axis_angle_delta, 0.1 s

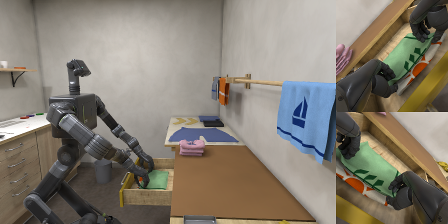R 423 -90 725, 5 0 -100, 100 4 5, 18, tips 15 30 124, 21 63 125, 4 63 125, -13 64 122, -28 66 110. L 425 89 725, 5 -2 -100, -95 32 -5, 19, tips 15 -30 124, 21 -64 125, 4 -64 125, -13 -64 121, -27 -66 109. Base. Camera 649 -1241 1390, -5 98 -18, 100 5 -1

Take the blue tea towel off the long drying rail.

right position: -0.6 0.0 0.1; rotation: 0.00 1.00 0.00 5.2; gripper: 2.2; thumb: 0.0 -0.2 0.0; index: 0.0 0.2 0.0; middle: 0.0 0.2 0.0; ring: 0.0 0.2 0.0; little: 0.0 0.2 0.0
left position: -0.5 0.0 0.2; rotation: 0.33 0.94 -0.01 4.7; gripper: 2.1; thumb: 0.0 0.1 0.0; index: 0.0 -0.2 0.0; middle: 0.0 -0.1 0.0; ring: 0.0 -0.2 0.0; little: 0.0 -0.2 0.0
base: 0.0 0.0 0.0
